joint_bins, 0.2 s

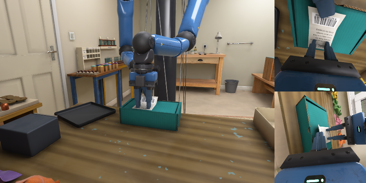R joints -28 -19 103 6 -22 101, 448 -11 88, 76 46 -46, 53 -3 84, 0. L joints -25 26 70 0 -94 22, 541 -10 78, 2 0 -100, 6 100 0, 30. Torso joints 711. Base. Camera 1119 135 288, -93 -27 -26, -27 96 -2

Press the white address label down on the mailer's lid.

127 128 127 126 130 130 44 128 128 128 128 128 128 82 128 128 128 128
